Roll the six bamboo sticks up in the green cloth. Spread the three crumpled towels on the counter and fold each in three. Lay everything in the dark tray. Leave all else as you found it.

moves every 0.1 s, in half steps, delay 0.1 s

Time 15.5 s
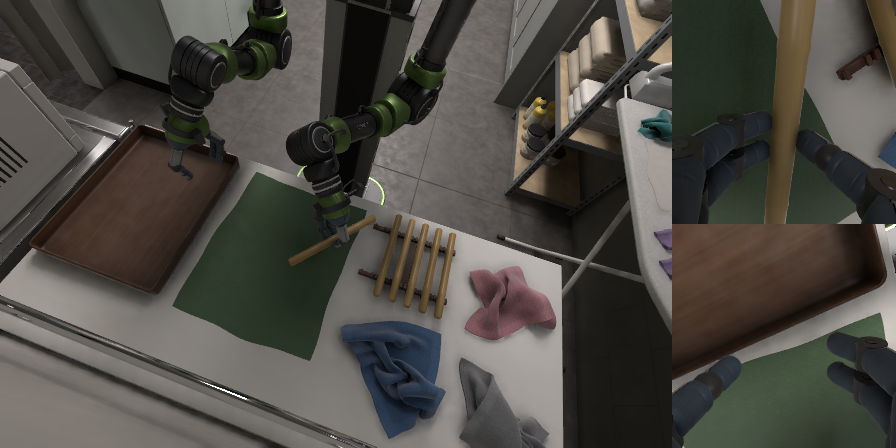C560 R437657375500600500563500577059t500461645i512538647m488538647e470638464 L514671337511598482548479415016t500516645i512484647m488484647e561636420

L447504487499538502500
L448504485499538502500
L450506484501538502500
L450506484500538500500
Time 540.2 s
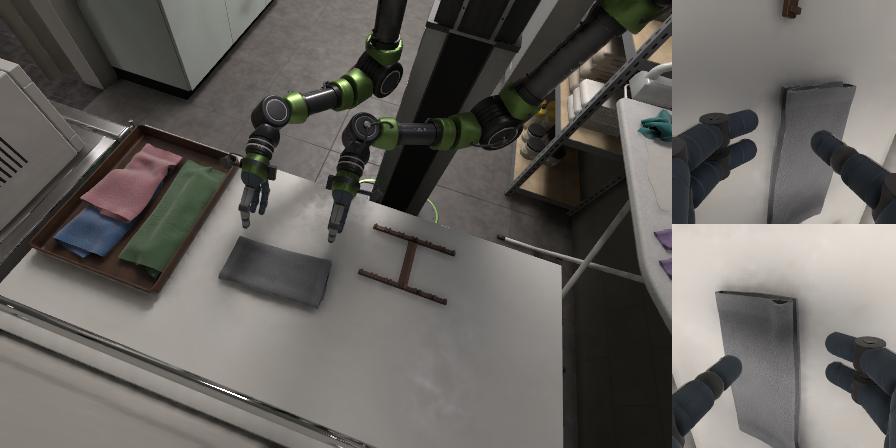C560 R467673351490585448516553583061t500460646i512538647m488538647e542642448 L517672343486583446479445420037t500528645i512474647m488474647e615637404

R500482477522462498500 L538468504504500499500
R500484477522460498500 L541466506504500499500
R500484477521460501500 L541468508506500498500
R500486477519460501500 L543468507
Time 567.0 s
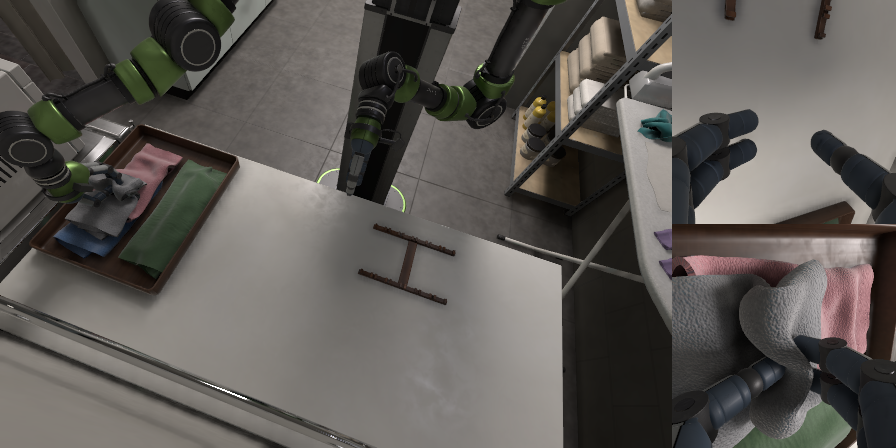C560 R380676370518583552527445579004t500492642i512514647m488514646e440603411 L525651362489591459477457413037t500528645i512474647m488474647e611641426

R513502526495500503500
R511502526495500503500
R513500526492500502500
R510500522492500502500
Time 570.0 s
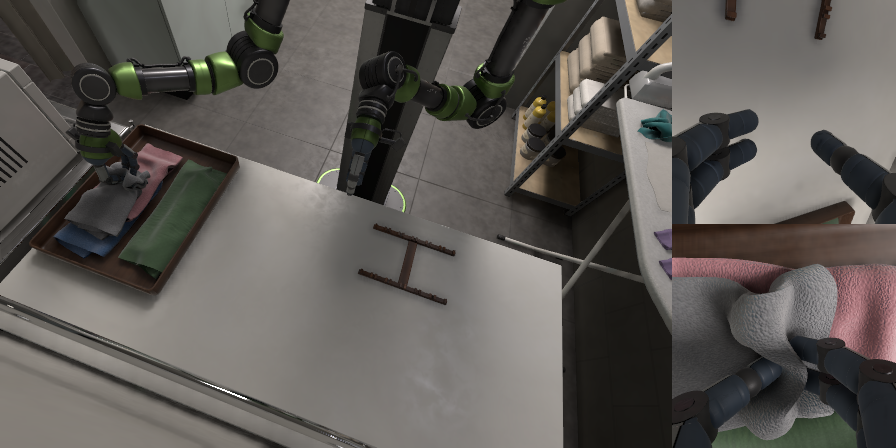C560 R383679379500600500532500595004t500490643i512512646m488512645e463633439 L525651362489590459477457413037t500528645i512474647m488474647e611641426

hold
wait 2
R503504503
R504506507t500507497i500493497m500494498
R505506509t500495500i500504499m500504500
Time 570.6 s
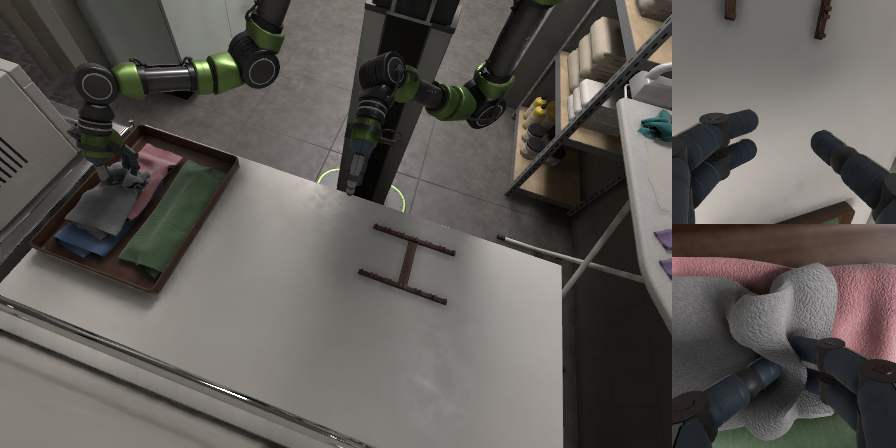C560 R383679380500600500532500595005t500490644i512512646m488512645e463633440 L525651362489590459477457413037t500528645i512474647m488474647e611641426

R505504509t500484502i500513501m500513502
R505504509t500482502i500515501m500515502
R505502509498500501500t500482502i500515501m500515501
R505502509t500486501i500511500m500511500
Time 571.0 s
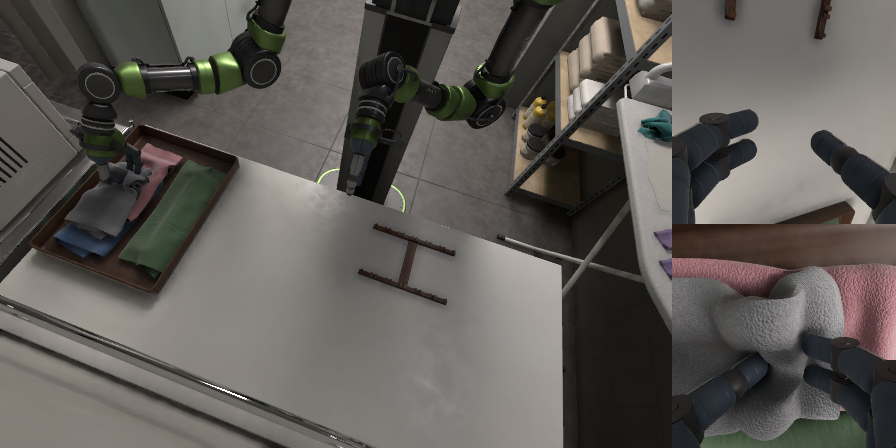C560 R384680381500600499532501595032t500475645i512525647m488525647e464633441 L525651362489590459477457413037t500528645i512474647m488474647e611641426

R505500509t500489501m500508500
R505500509498500501500i500501500m500502500
R505500509t500505499i500495499m500495499
R504500507498500501500t500519495i500486497m500486497
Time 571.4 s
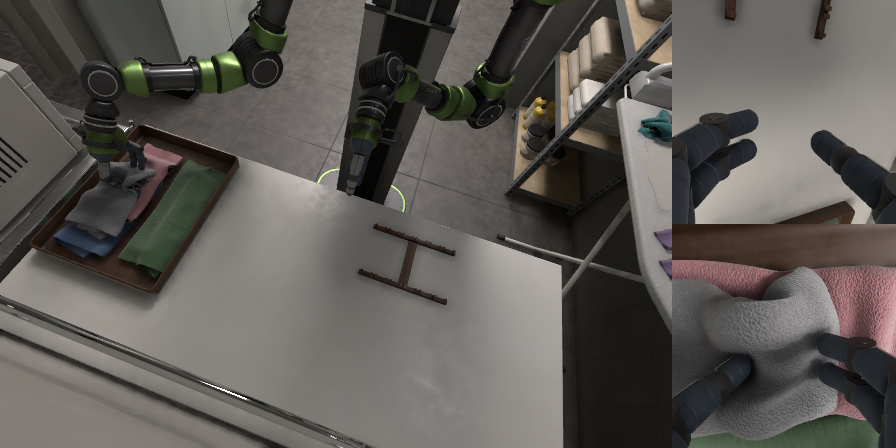C560 R384680383499600498532502595045t500467646i512530646m488530646e465634442 L525651362489590459477457413037t500528645i512474647m488474647e611641426

R504500507498500501500t500531489i500478494m500477494
Rt500531487i500477493m500477493
Rt500519493i500485496m500484496
Rt500509498i500491498m500491498
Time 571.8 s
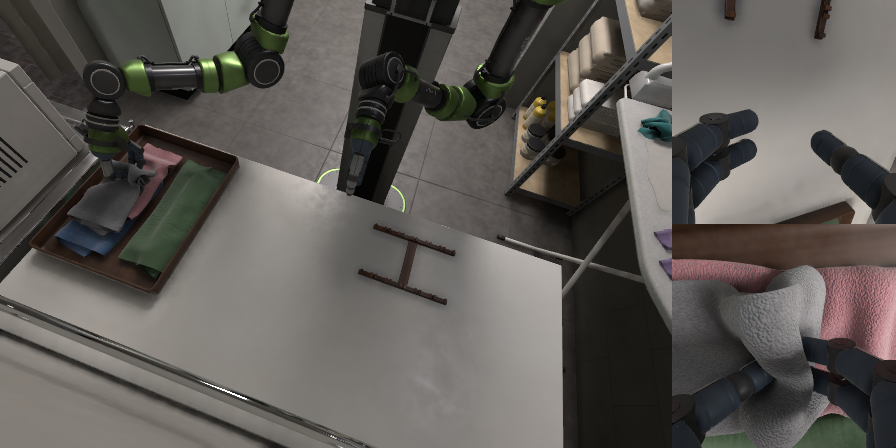C560 R384680384499600497532503595013t500486641i512517644m488517645e466634443 L525651362489590459477457413037t500528645i512474647m488474647e611641426

Rt500503501i500496500m500495500
Rt500500502i500498501m500498500
Rt500499501i500499500m500498500
R502498501t500494502i500504501m500504501
R502496501t500482503i500515502m500515502
Rt500475503i500522501m500522501
R502494501t500475502i500520501
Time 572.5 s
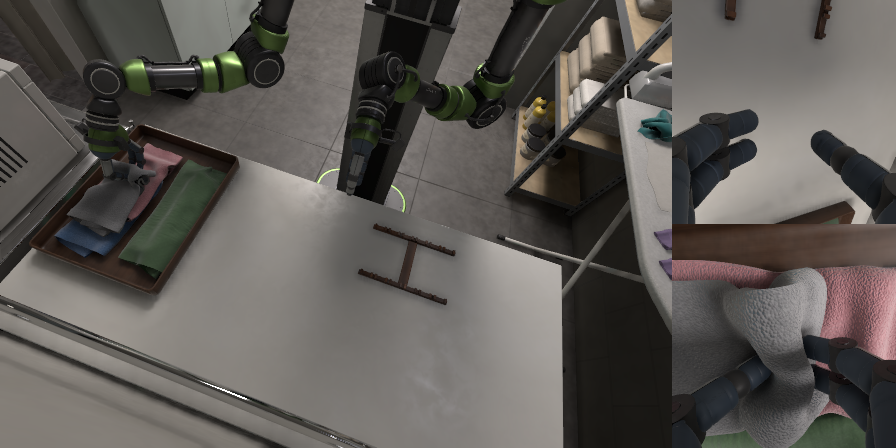C560 R384680384499600497532503595031t500477644i512525647m488525647e466634443 L525651362489590459477457413037t500528645i512474647m488474647e611641426

R502494501t500480500m500512500
R502492501499500502500t500485499
R502492501t500490499
hold
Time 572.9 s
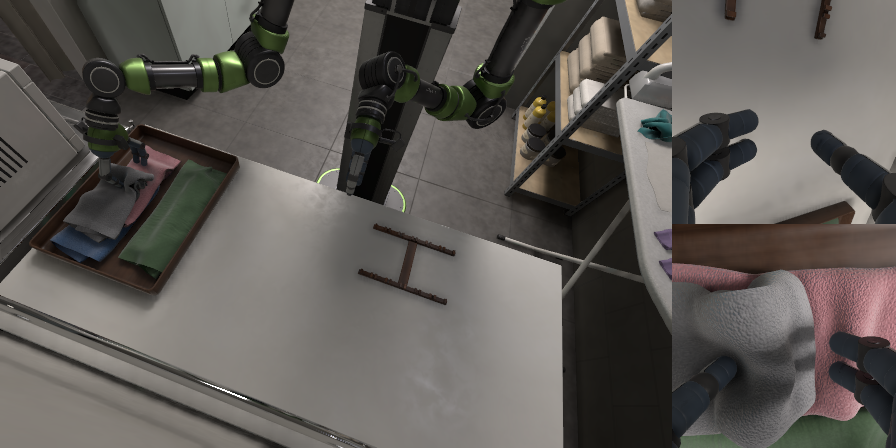C560 R384679384499600497532504595069t500454645i512540647m488540647e467635443 L525651362489590459477457413037t500528645i512474647m488474647e611641426

R502494501t500498500
R503494503t500501500
R503494505t500502500
R505494505t500504501
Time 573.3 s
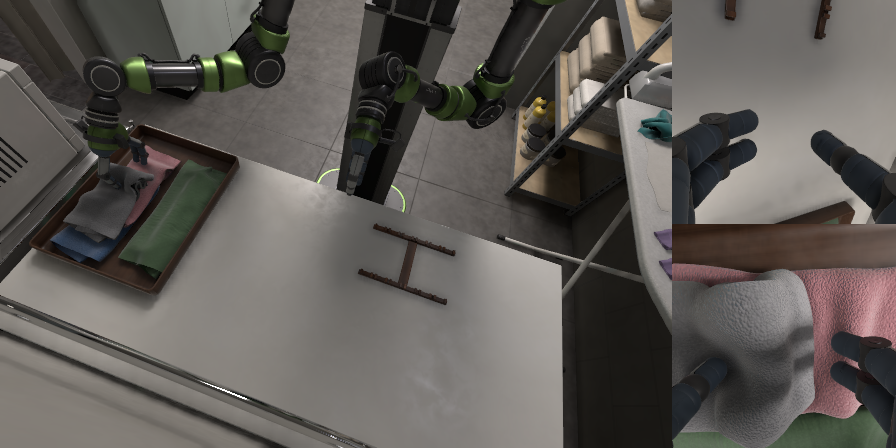C560 R384678384498600497532504595072t500451645i512541647m488540647e467635443 L525651362489590459477457413037t500528645i512474647m488474647e611641426

R505494505t500506501
R503494505
R503492503t500504500
R503490503
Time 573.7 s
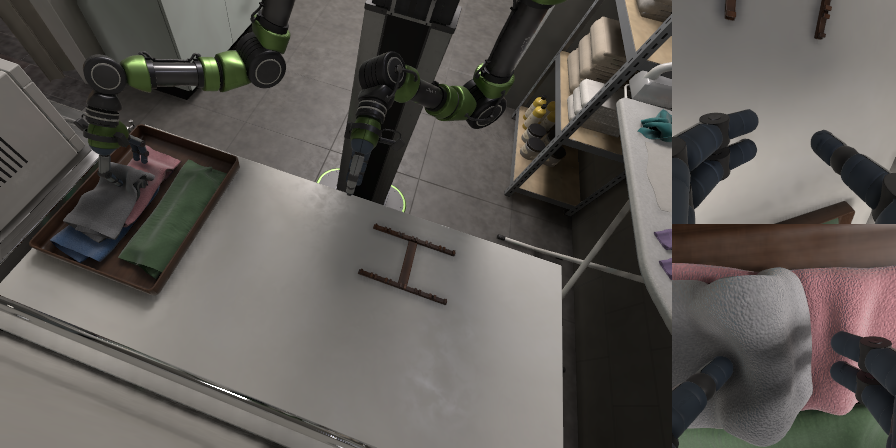C560 R385677384498600497532504595067t500456646i512541647m488540647e467635443 L525651362489590459477457413037t500528645i512474647m488474647e611641426

R503484503
R503478503
R503472503
R503468503
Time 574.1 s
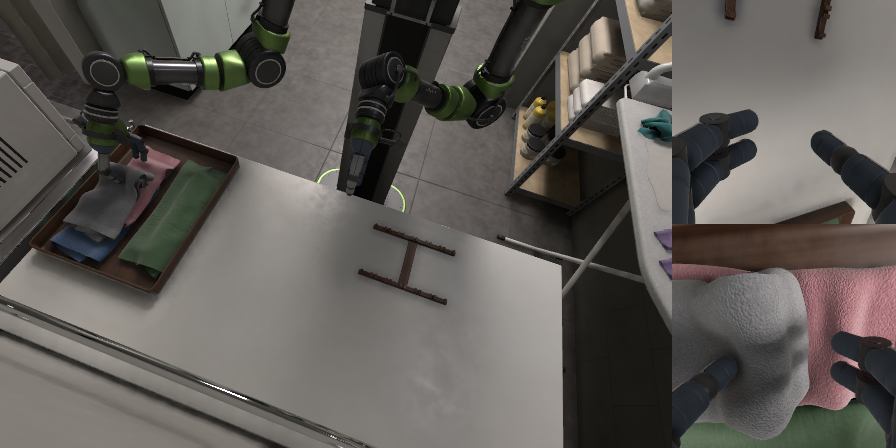C560 R385674385498600497532504595066t500458645i512541647m488540647e467635443 L525651362489590459477457413037t500528645i512474647m488474647e611641426

R503470505
R503472505
R503478503
R502484501
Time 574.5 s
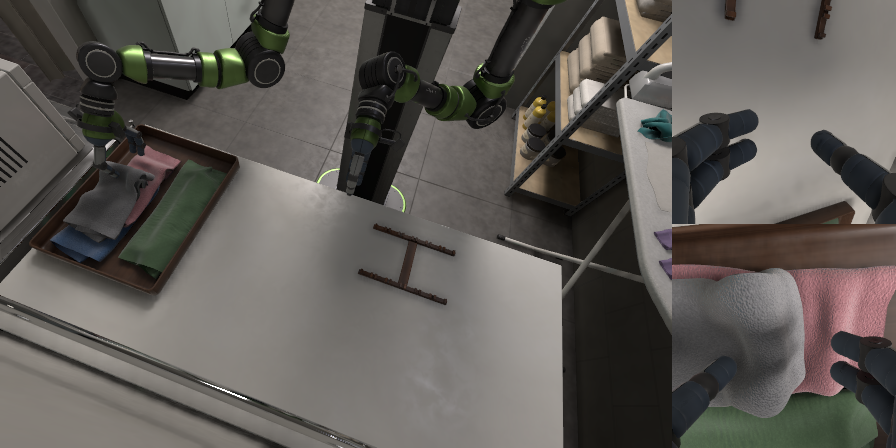C560 R385670385498600497532504595066t500458645i512541647m488540647e466635443 L525651362489590459477457413037t500528645i512474647m488474647e611641426

R502490501
hold
hold
hold
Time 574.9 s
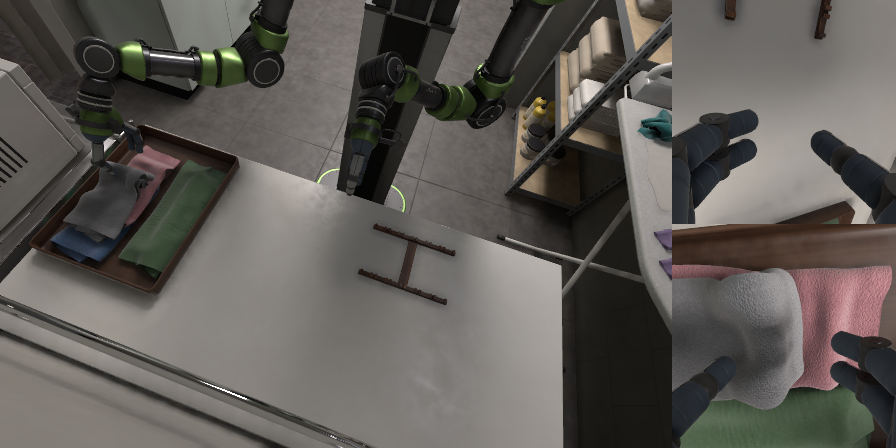C560 R385669386498600497532504595066t500458645i512541647m488540647e466635443 L525651362489590459477457413037t500528645i512474647m488474647e611641426

L502498501
R502496501
Re495508497 Le493512498
Re493516496 L502498501e491520496
Re493524496 Le486530495
Re490526494 Le484532494
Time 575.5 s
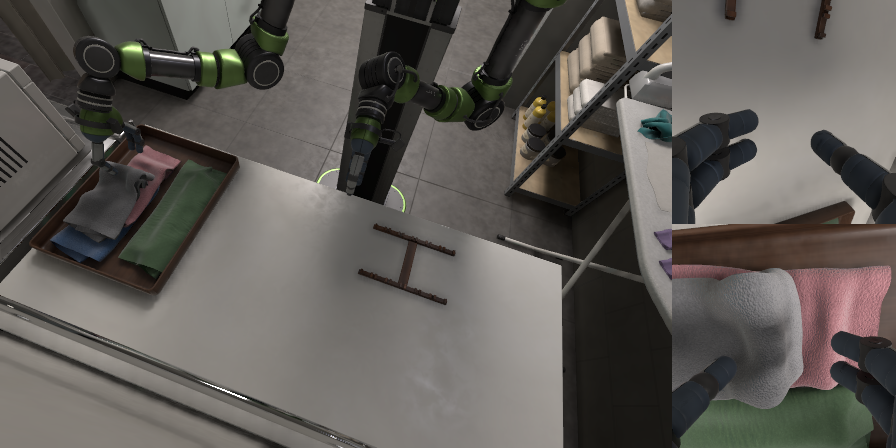C560 R385668386498600497532504595066t500458645i512541647m488540647e465637443 L525651362489590459477457413037t500528645i512474647m488474647e610644426

Re488530495 Le480538493
Re488534493 Le477542492
Re485538491 Le473546491
Re483540492 Le468550490
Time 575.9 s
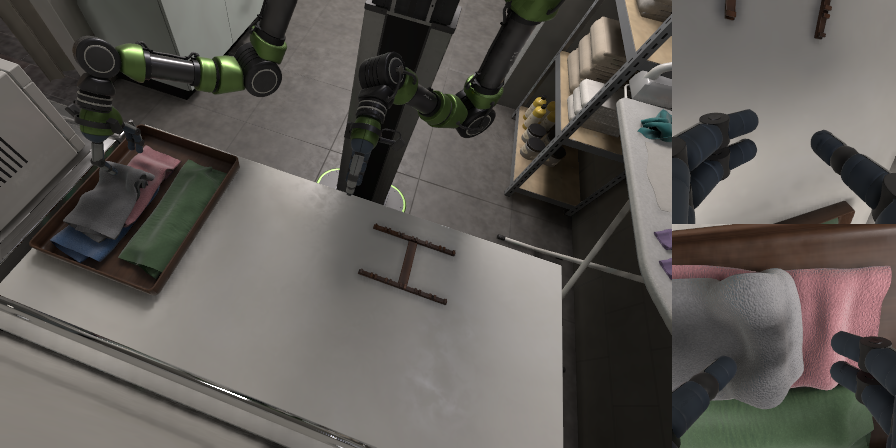C560 R385668386498600497532504595066t500458645i512541647m488540647e464643442 L525651362489591459477458413037t500528645i512474647m488474647e606651425

Re481542491 Le466552488
Re480542489 Le463552487
Re480540489 Le461552488
Re480540489 Le459550486
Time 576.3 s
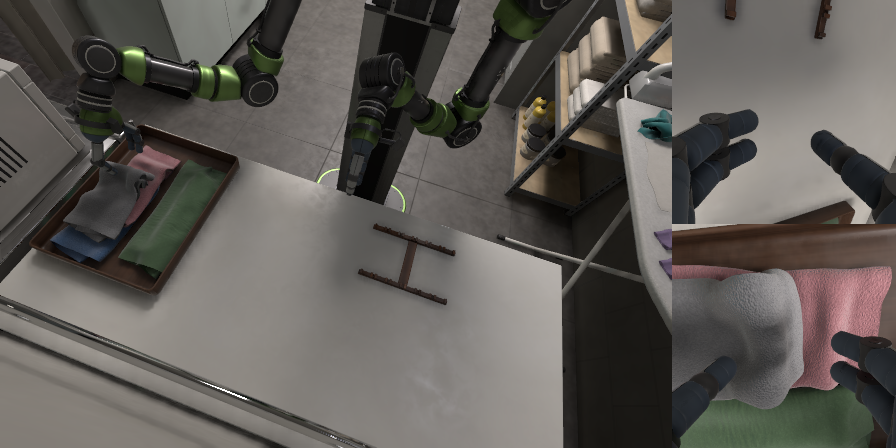C560 R385668385498600497532504595066t500458645i512541647m488540647e461650440 L525651362489591459477458413037t500528645i512474647m488474647e600660423

Re478538489 Le459550486
Re478538487 Le457548485
Re478538487 Le455546485
Re478534487 Le455544485
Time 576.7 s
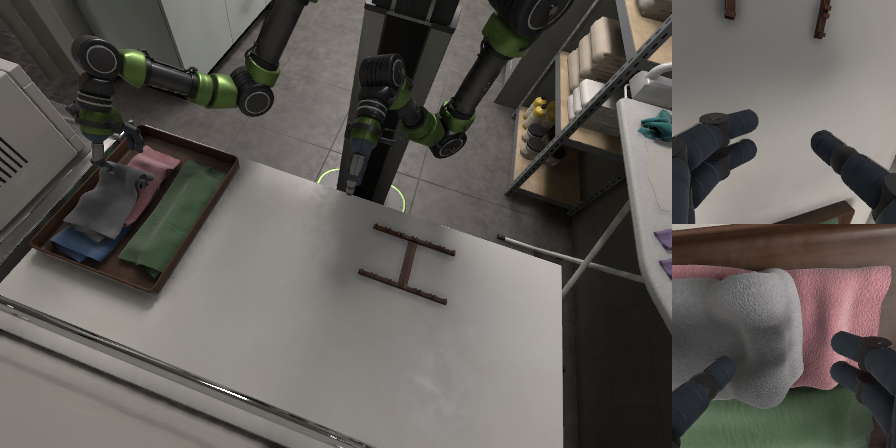C560 R385668385498600497532504595066t500458645i512541647m488540647e457658439 L525651362489590459477457413037t500528645i512474647m488474647e593669420

Re480530489 Le459538486
R502498501e483526490 Le463532487
Re485522491 L502500501e470526489
Re488518493 Le475522492
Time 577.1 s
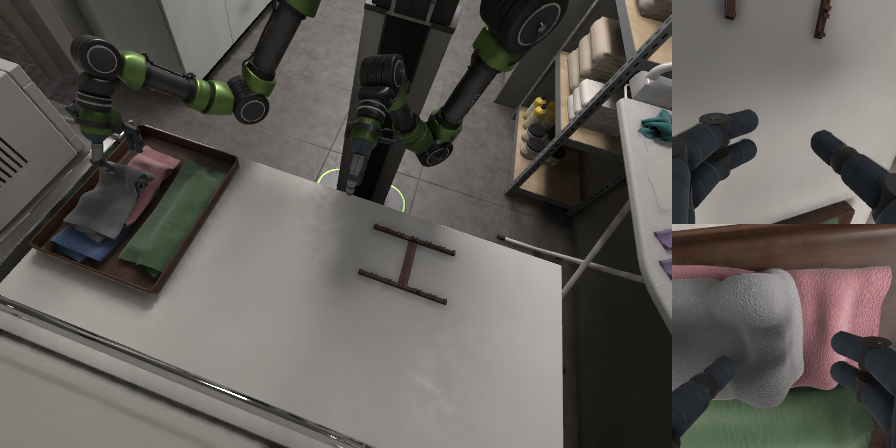C560 R385668385498600497532504595066t500458645i512541647m488540647e454663437 L525650362489590459476457413037t500528645i512474647m488474647e586675418

hold
R502500501e493508496 L502500501e488510495
hold
hold
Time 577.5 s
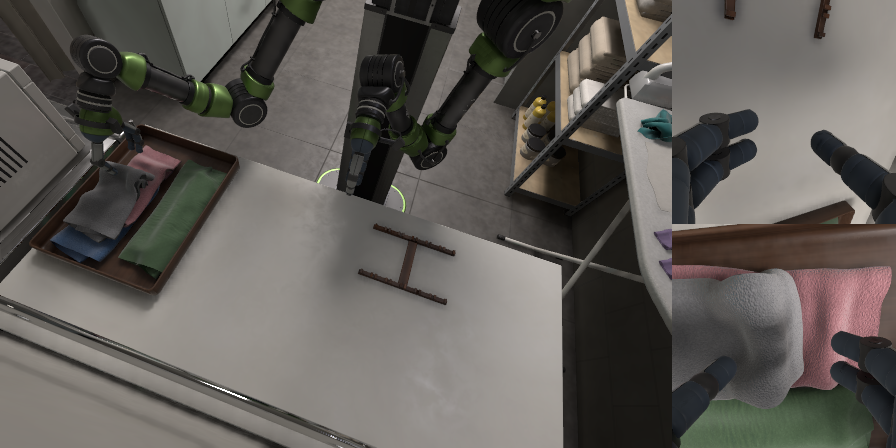C560 R385669386498600497532504595066t500458645i512541647m488540647e453664436 L525651362489590459476457413037t500528645i512474647m488474647e584677417

hold
R502498501
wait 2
R500496494502500499500
R498492486505502497500
R494488469509502495500
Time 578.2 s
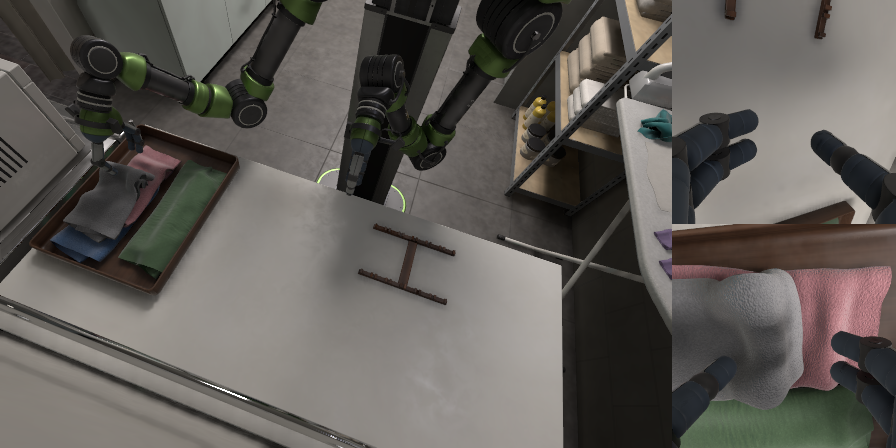C560 R385668385499600497532503595066t500458645i512541647m488540647e452664435 L525651362489591459477457413037t500528645i512474647m488474647e584677417

R488486456513500494500
R482484441517500495500
R480486433519500493500
R478492427519500493500
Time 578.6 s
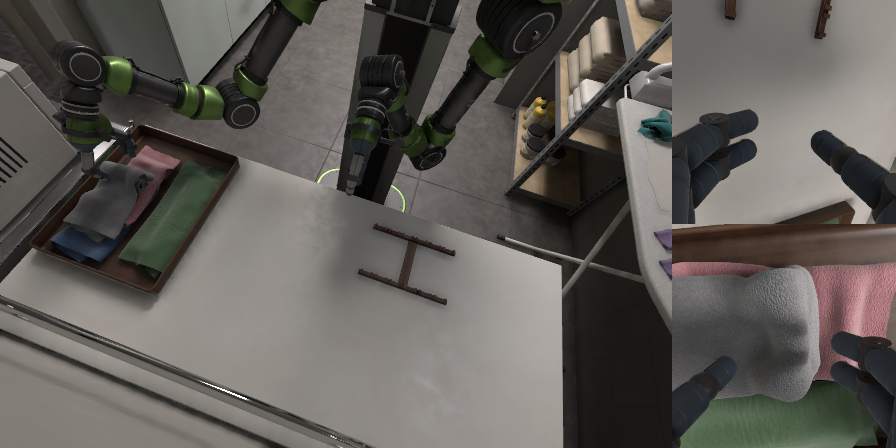C560 R382666375503600507533492594066t500458645i512541647m488540647e446657427 L525651362489591459477457413037t500528645i512474647m488474647e584677417

R478498427519500493500
R478504427519500495500
R480506427517500495500
R480510427515500496500
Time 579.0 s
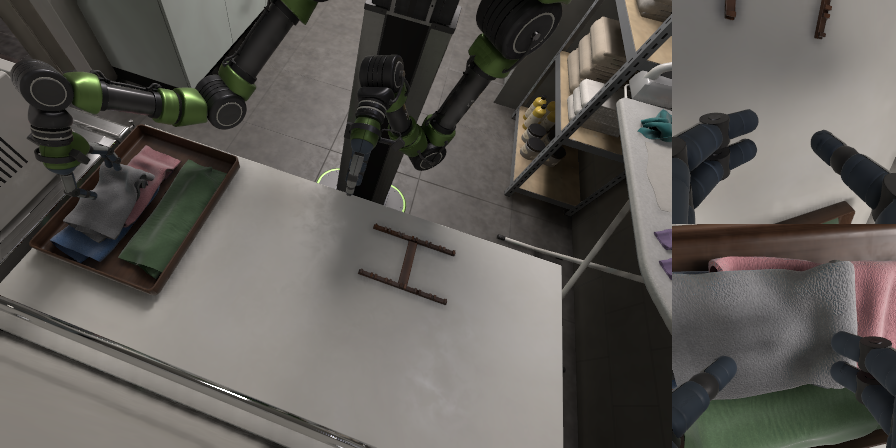C560 R378667364507598518532480593066t500458645i512541647m488540647e441645416 L525651362489590459477457413037t500528645i512474647m488474647e584677417

R481514428515500496500
R480522431514500496500
R481528435512500497500
R483534444510500497500
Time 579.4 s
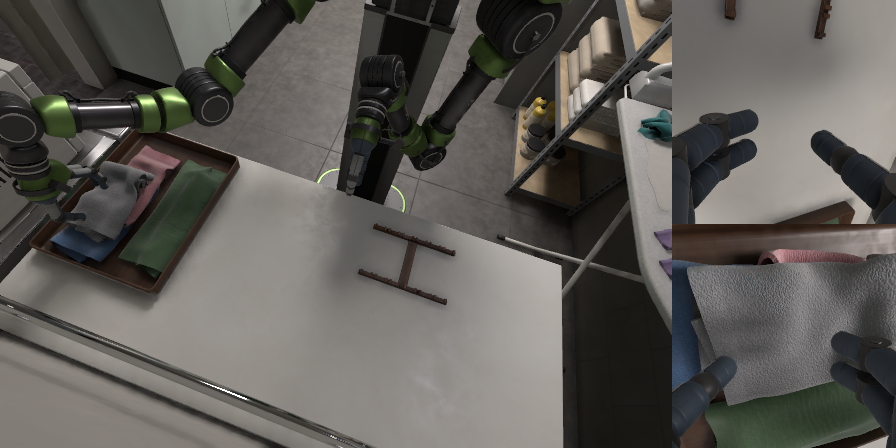C560 R374671350511595529531469590066t500458645i512541647m488540647e436631406 L525651362489590459477457413037t500528645i512474647m488474647e584677417

R488534454508500500500
R493528467
R497520480
R500510492500500500500
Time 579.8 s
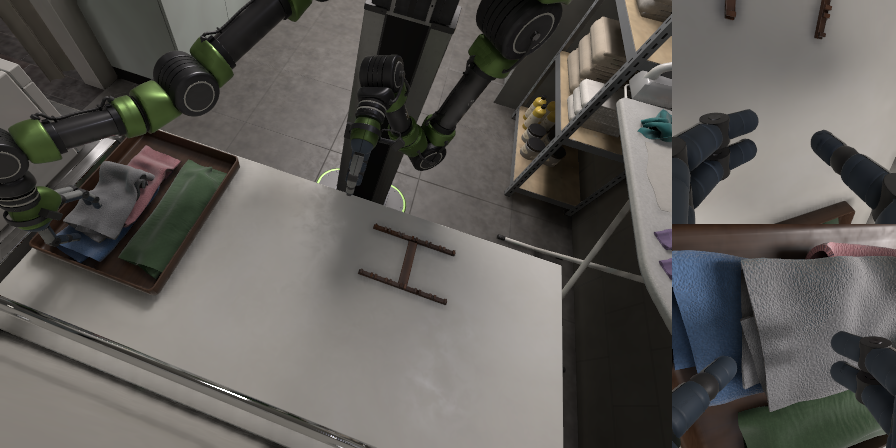C560 R371676343512594533531465588066t500458645i512541647m488540647e434619400 L525651362489591459477457413037t500528645i512474647m488474647e584677417

hold
hold
hold
hold
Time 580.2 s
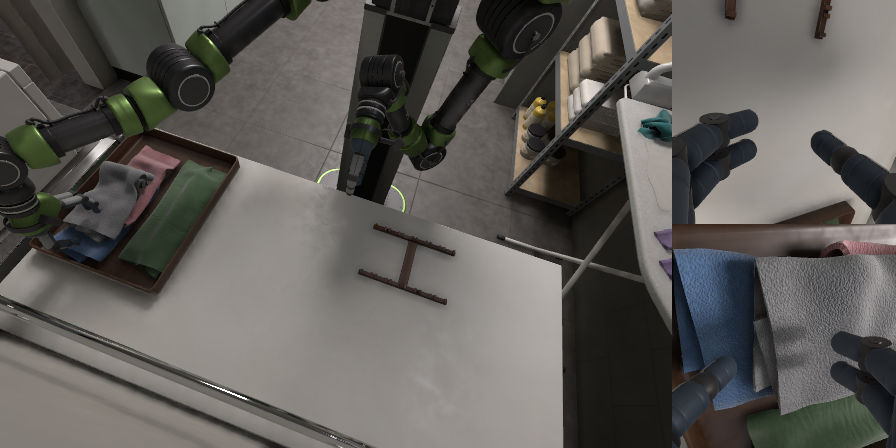C560 R371677343512594533531465588066t500458645i512541647m488540647e433617399 L525651362489591459477457413037t500528645i512474647m488474647e584677417

R503500503
hold
R503504503
R501508504
R502512506
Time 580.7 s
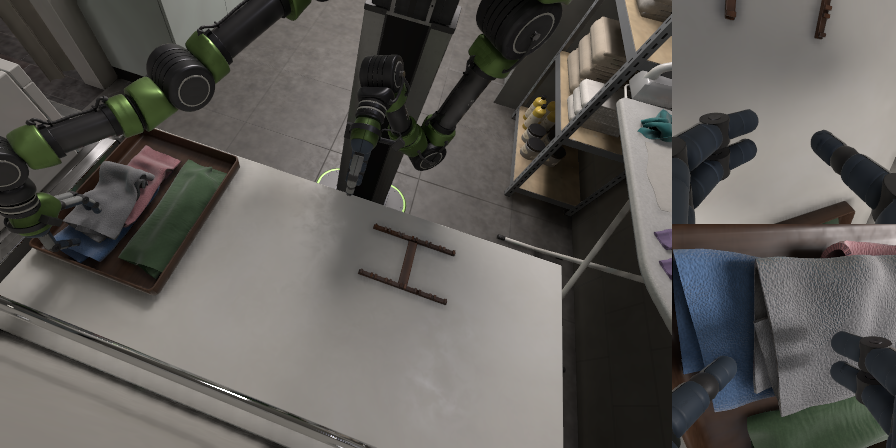C560 R371678343512594533531465588066t500458645i512541647m488540647e433617399 L525651362489591459477457413037t500528645i512474647m488474647e584677417

R502512508
R505512511
R506512513
R506508515
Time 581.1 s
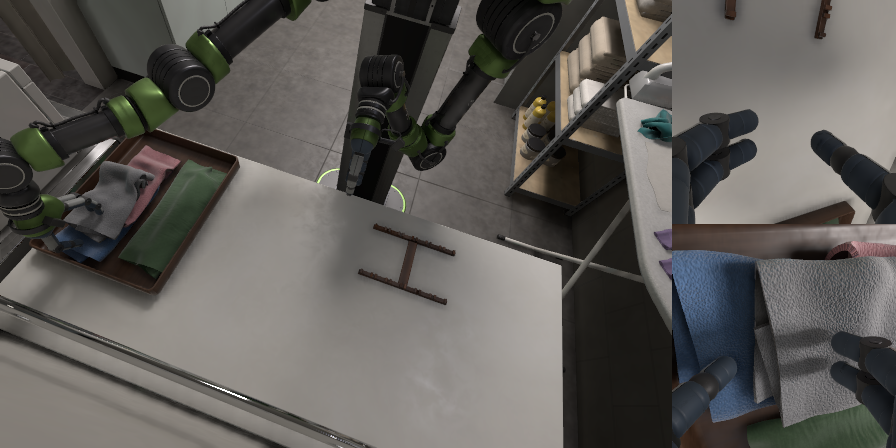C560 R371681344512594533531465589066t500458645i512541647m488540647e434619400 L525651362489591459477458413037t500528645i512474647m488474647e584677417

R509504516
R509498518
R510494520
R509490518
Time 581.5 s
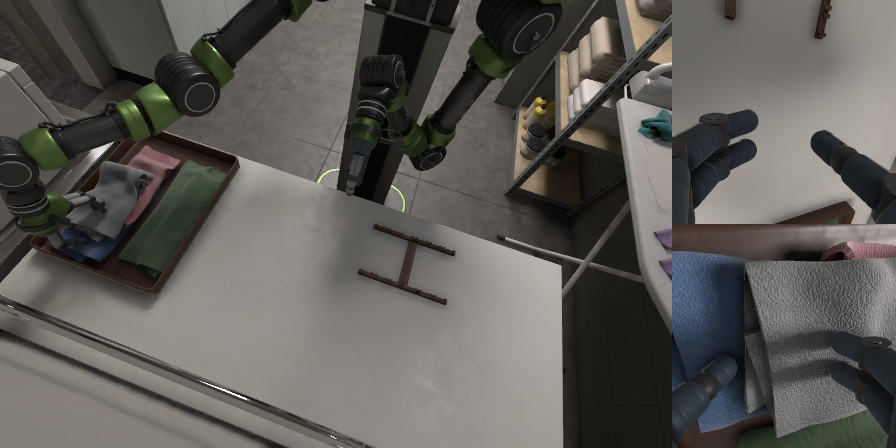C560 R372681346512594533531465589066t500458645i512541647m488540647e435625402 L525651362489591459477458413037t500528645i512474647m488474647e584677417

R509488516
R508484514
R508486514
R509484516
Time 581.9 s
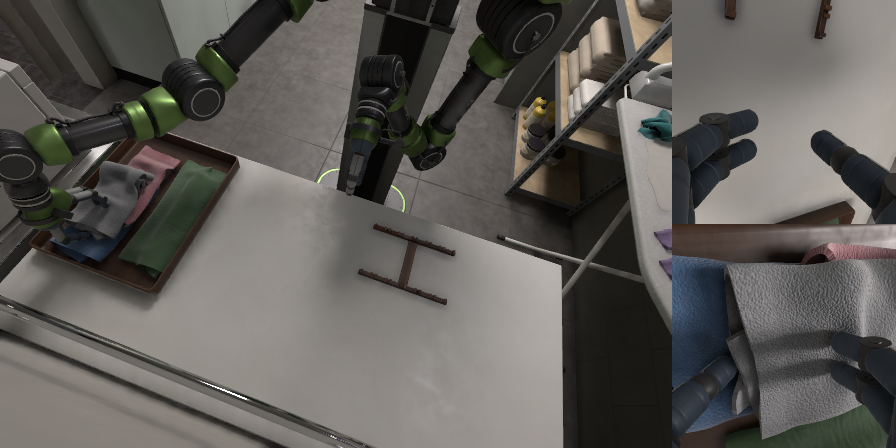C560 R373680349512594533531465589066t500458645i512541647m488540647e436629404 L525651362489591459477458413037t500528645i512474647m488474647e584677417

R509486516
R508488514
R506490513
R505492511
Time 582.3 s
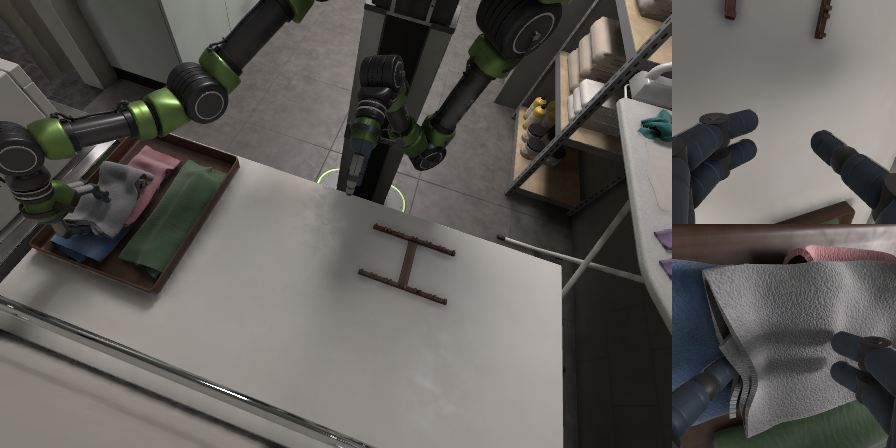C560 R374678351512594533531465589066t500458645i512541647m488540647e437632406 L525651362489591459477457413037t500528645i512474647m488474647e584677417

hold
R505496505
hold
hold
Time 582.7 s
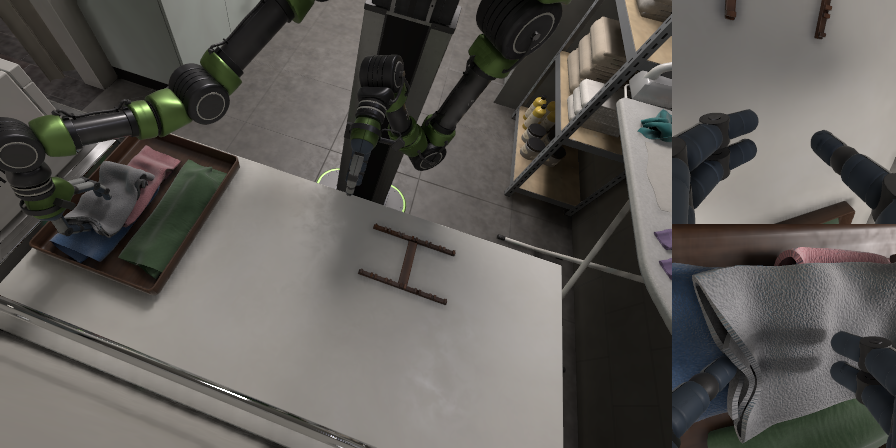C560 R374677352512594533531465589066t500458645i512541647m488540647e437633406 L525651362489591459477457413037t500528645i512474647m488474647e584677417

hold
R502498499t500505500i500495500m500495500
R501500498
Rt500505500
R501500498t500505500i500495500m500495500
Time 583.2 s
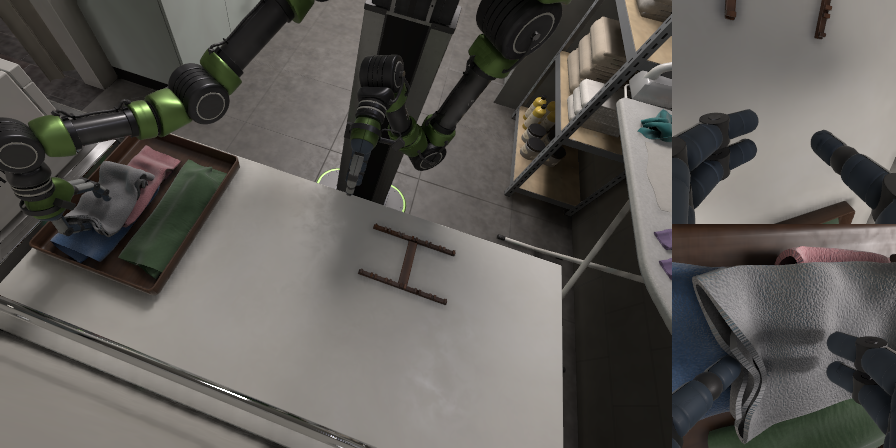C560 R374677352512594533531465588057t500462645i512536647m488536647e437632406 L525651362489591459477457413037t500528645i512474647m488474647e584677417

R501500496t500505500i500495500m500494500
R501500496t500505500i500494500
R501500496t500505500i500494500m500494500
Rt500505500i500494500m500494500
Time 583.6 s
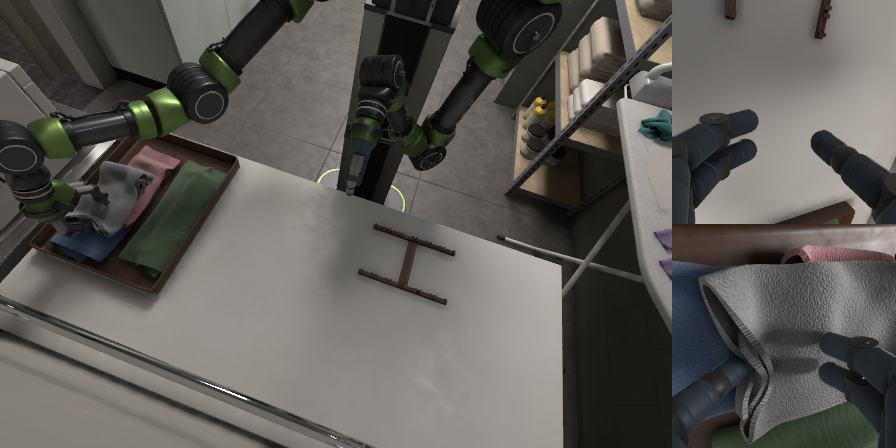C560 R373678351512594533531465588045t500468646i512530647m488530647e437631405 L525651362489591459477457413037t500528645i512474647m488474647e584677417

R501498498t500505500i500494499m500494499
R501500498t500505500i500494500m500494500
R501500496t500505500i500494500m500494500
R501500496t500505500i500495500m500495500
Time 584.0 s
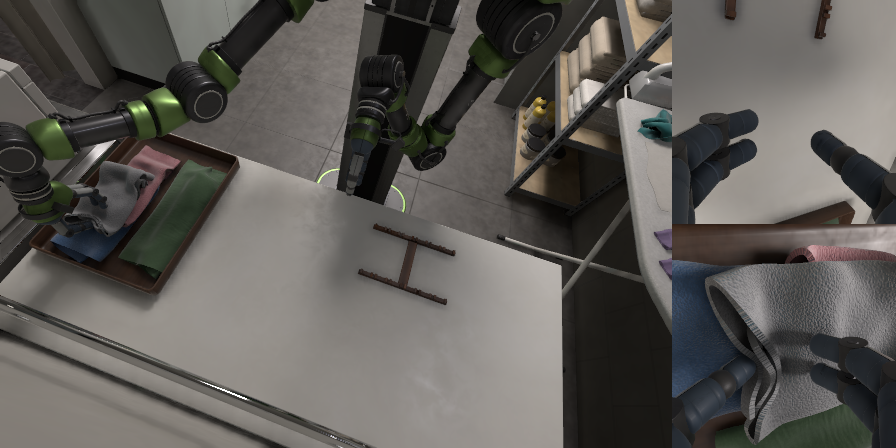C560 R373678350512594533531465588033t500473646i512524647m488523647e436630405 L525651362489591459477457413037t500528645i512474647m488474647e584677417

R501500496t500505500i500494500m500494500
R501500498t500505500i500494500m500494500
R501500498t500505500i500494500m500494500
R501498498t500505500i500494500m500494500
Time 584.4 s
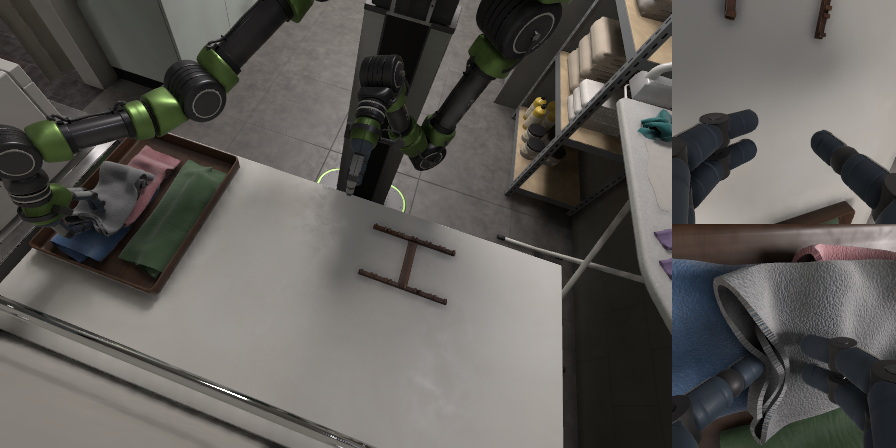C560 R373679349512594533531465588021t500479646i512517647m488517647e436629404 L525651362489591459477457413037t500528645i512474647m488474647e584677417

R501500498t500505500i500494500m500494500
R501500498t500505500i500494500m500494500
R501500498t500505500i500494500m500494500
R501498496t500505500i500494500m500494500
